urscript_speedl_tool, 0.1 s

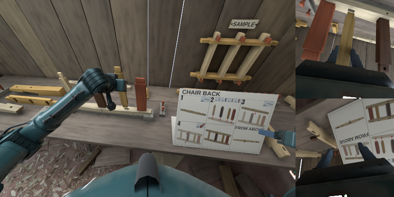R 501 397 217, 17 74 65, -97 0 25, 80. L -135 325 430, 8 67 74, -99 0 11, 37. Base. Head 0 43. Camera 576, 0 68 73, 100 0 0

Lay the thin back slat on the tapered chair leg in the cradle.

speedl(in_tool([0.000, 0.000, 0.000, 0.00, 0.00, 0.00]), a=5) # right
rq_move(69) # right
speedl(in_tool([0.014, 0.005, 0.017, 0.00, 0.00, 0.00]), a=5) # left
rq_move(192) # left
set_base([0.000, 0.000, 0.00])
set_head([0.00, 0.00])
